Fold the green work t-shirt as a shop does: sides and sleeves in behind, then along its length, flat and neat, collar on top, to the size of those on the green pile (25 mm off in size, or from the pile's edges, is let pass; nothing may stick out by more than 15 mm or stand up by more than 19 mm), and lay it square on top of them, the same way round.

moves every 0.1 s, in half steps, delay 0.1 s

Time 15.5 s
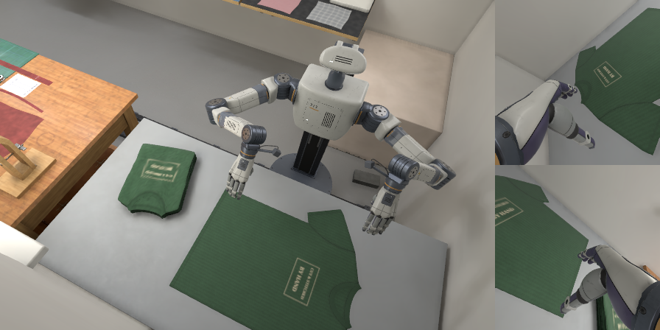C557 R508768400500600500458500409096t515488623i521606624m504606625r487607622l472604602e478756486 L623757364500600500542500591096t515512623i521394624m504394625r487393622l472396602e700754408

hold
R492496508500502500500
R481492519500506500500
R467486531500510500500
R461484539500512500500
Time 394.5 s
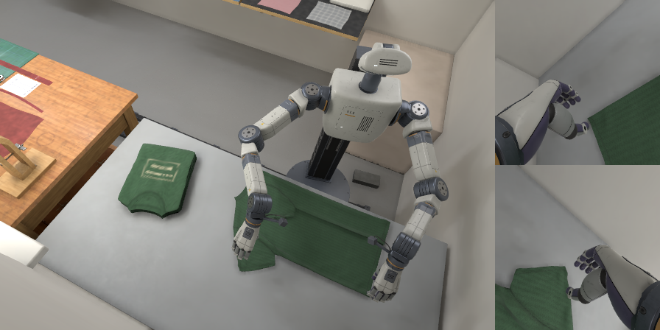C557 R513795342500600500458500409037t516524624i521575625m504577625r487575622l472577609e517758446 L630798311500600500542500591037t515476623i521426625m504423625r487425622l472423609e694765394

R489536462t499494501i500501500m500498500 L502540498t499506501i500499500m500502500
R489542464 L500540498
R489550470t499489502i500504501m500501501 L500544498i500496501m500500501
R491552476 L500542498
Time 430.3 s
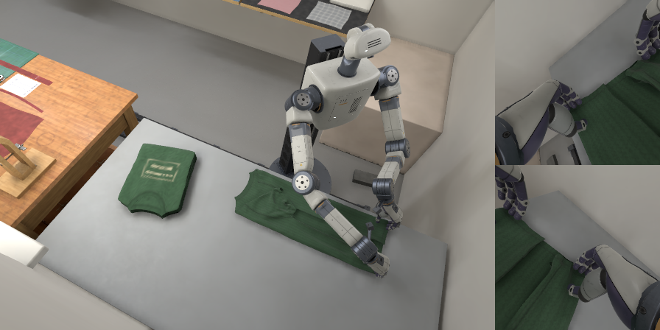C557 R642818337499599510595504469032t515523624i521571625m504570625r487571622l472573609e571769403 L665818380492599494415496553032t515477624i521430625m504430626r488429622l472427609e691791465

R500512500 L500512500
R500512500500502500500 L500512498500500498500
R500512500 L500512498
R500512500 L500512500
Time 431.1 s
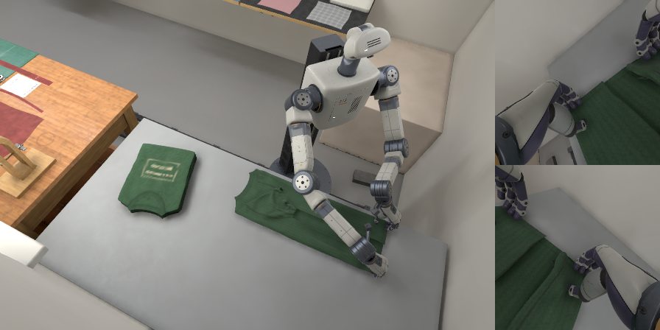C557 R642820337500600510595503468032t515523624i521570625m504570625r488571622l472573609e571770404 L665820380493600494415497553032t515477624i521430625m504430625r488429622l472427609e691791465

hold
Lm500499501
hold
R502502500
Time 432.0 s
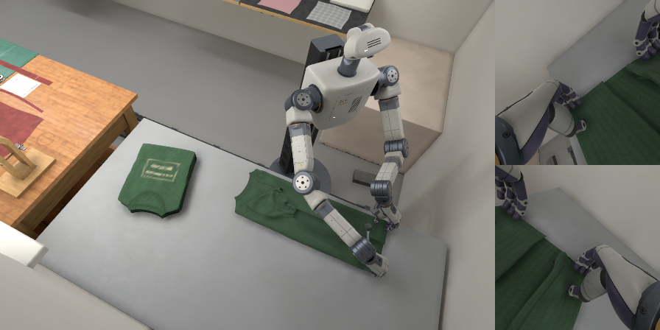C557 R642821337500600509595503468032t515523624i521570625m504569625r488571622l472573609e572770404 L665820380493600494415497553032t515477624i521430625m504430625r488429622l472427609e691791465

Rt500501500m499502501
R500510500r500500499 L500508500
Rm500502501 L500510500m500498501
R498512500
hold
Ri500500501m500503502r500500501
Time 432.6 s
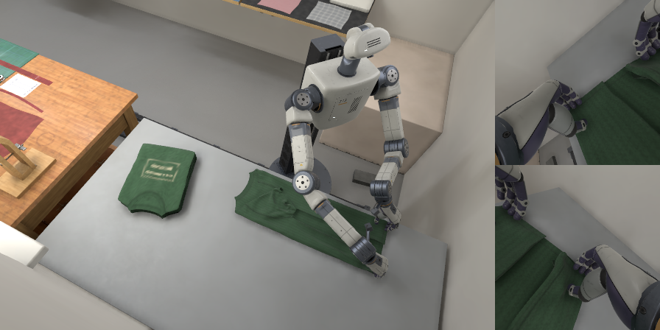C557 R642821337500600509595503468032t515523624i521570625m504570625r488571621l472573609e571770404 L665821380493600493415498553032t515477624i521430625m504430625r488429622l472427609e691792465

hold
Lm500498501
Rm501503502
Li501500500
Rt500505500i500493500m500496501r500494500l500495500 Lt500496500i500505500m500504501r500505500l501505500
R496512502m500495500 L498510500
R494512502t500505500i500492499m500495500r500494500l500495500 L496510500t500496500i500505500m500504500r500505500l500505500
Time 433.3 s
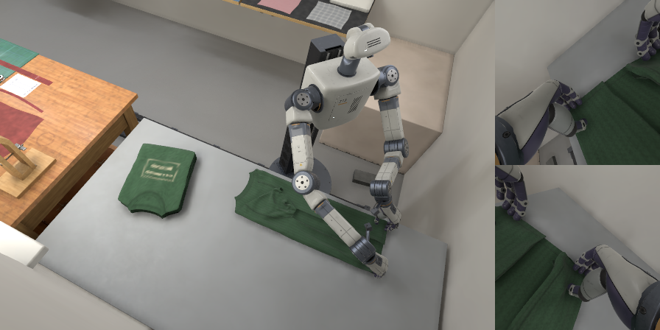C557 R642821338500600509595503469025t515526624i521565626m504566625r488567622l472569609e571771404 L665821380493600493415498553026t515474624i521433626m504433625r488433622l473431609e691792465

R492512500t500505500i500492499m500495500r500494500l501495500 L494510502t500496500i500505500m500504500r500505500l500505500
R492512500t500505500i500493499m500496500r500494500l501495500 L492508502t500496500i500505500m500504500r500505500l500505500
R492512500t500505500i500494500m500496501r500494500l500495500 L492508502t500496500i500506500r500505500l500505500
R492512502t500505500i500495500m500496501r500494500l500495500 L494510502t500496500i500506500m500503501r500505500l500505500
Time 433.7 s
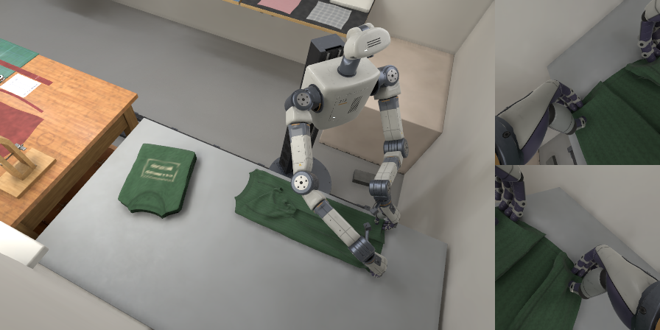C557 R641821338500600509595503469013t515531625i521558625m504560625r488560622l473563609e570771404 L664821381493600493415498553017t515470624i521438626m504438624r488439622l472437609e690792466

R492510502t500505500i500495500m500496501r500494500l500495500 L494510502t500496500i500506500m500503501r500505500l500505500
R492512500t500506500i500494500m500496501r500494500l500495500 L494510502t500496500i500506500m500503501r500505500l500505500
R492512500t500506499i500494499m500496500r500494500l500495500 L492510504t500495500i500507500m500504501r500505500l500505500
R492512500t500506499i500493498m500495500r500494499l500495500 Lt500495500i500507500m500504501r500505500l500505500
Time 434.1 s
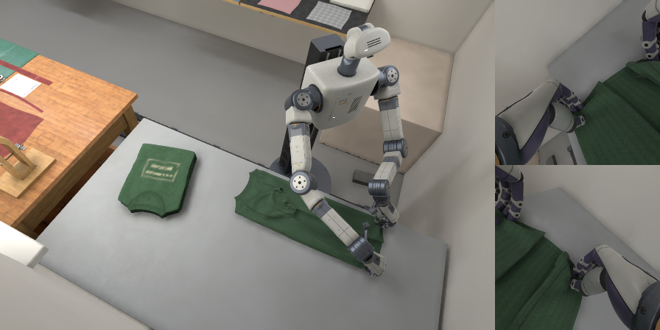C557 R640821338500600509595503468003t515535625i521552626m504554625r488552622l472557609e569771404 L663821382493600493415498553009t515467625i521444626m504442625r488444622l472443609e690792466

R492512500t500507499m500495500r500494499l500495500 L494510502t500494500i500508499m500504501r500506500l500506500
R492510500t500501500l500495500 L494510502t500493499i500508497m500505500r500506500l500506500
R494512500i499499500m500495500r500498500l500495500 Lt500492499i500506498m500505500r500506500
Rt501515495i499493497m500497498 Lt500496499i499502500m500505500
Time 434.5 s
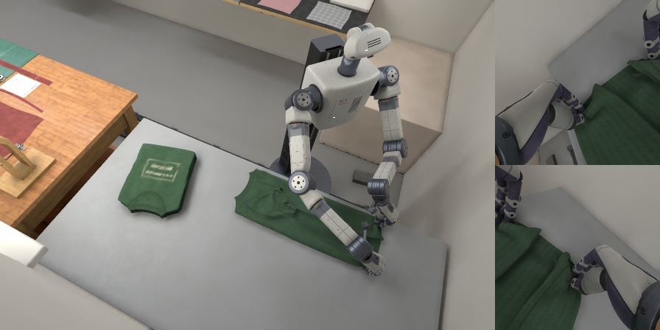C557 R639821339500600509595503468001t515535625i521551626m504551626r487547621l472551609e567772404 L663821382493600493415497553002t516465626i522449626m504447625r488451622l472450609e690792466

Rt503530487i498485493m500493496 Lt500492498i499503499m500501500
Rt506543476i498477488m501490493 Lt502475491i498513495m500505497
Rt506543476m501489494 Lt504460481i498520491m500509495
Lt506454474i497523488m501511494
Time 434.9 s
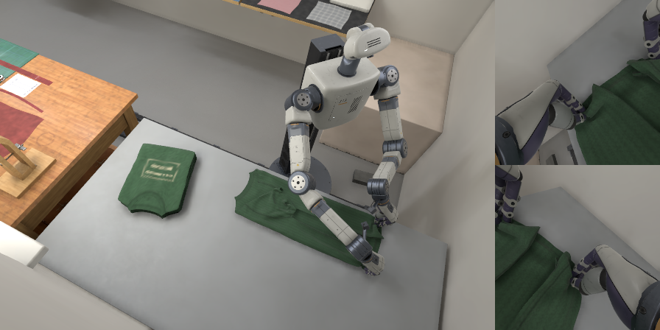C557 R639821339500600510595503468000t515537625i520552626m505551625r487547621l472549609e567772404 L662821382493600494415497553000t516465626i521450625m504449625r488453622l472451609e690792466

Lm501511494
R498512498i498475488
Li497525487
Lt506456475m501512494
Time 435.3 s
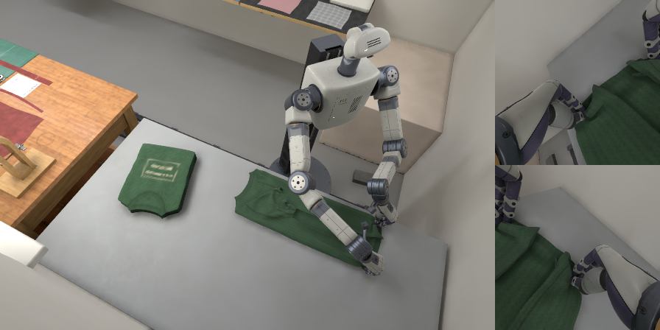C557 R639821339500600510595503468000t515538625i521552626m502551625r487547621l472549609e567772404 L662821382493600493415497553000t516463625i521449626m503449625r488453622l472451609e690792466

hold
Lt506455475
Li497526487
hold
hold
Li497527486
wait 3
R496504498 L498502500
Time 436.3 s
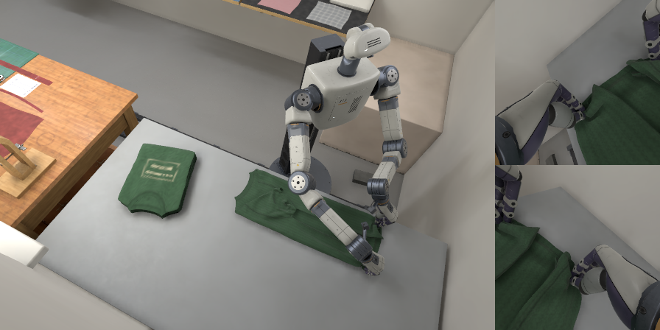C557 R639821339500600510595503468000t515538625i521552626m502551625r487547621l472549609e568772404 L662821382493600493415497553000t515462625i521449626m502450625r488454622l472451609e690792466

R496494500500500500500 L498492500
R494482500500500498500 L496482500500500498500
R494472500498500496500 L496474500500500496500m503511494
R496464502498498496500i497475487 L496466502498500496500
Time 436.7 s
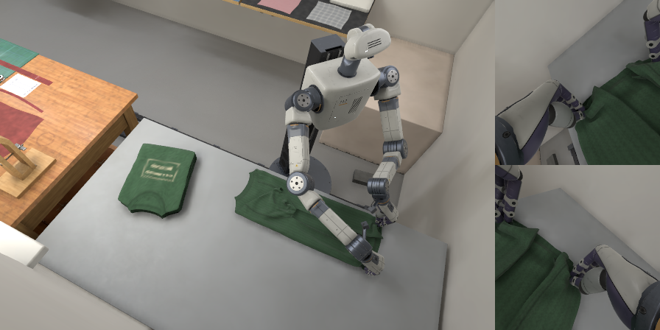C557 R638818339501600509595502468000t515538625i521552626m502551625r487547621l472549609e565772404 L662818382494600494415498553000t516461625i521448626m502451624r488454622l472451609e689792465

R498464502498498496500 L496462502498500496500
R496462500 L498462502
R496464500500500496500 L496464500500500496500
R496464502 L496466500
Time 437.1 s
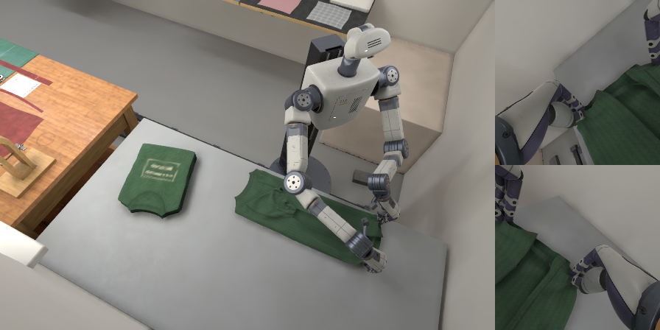C557 R637810339503600508595500469000t516540624i522553626m503549624r487547621l472549609e562770403 L661810383496600493415501553000t516461625i521448626m502452624r488454622l472451609e689789463

R496466502498500496500t505541476i496473486m502490495 L496468502498500496500
R496472502 L496472502e508482490
R498478502 L496478502500500498500e510480488
R500488500t505541476m503490495 L500488500e508486492
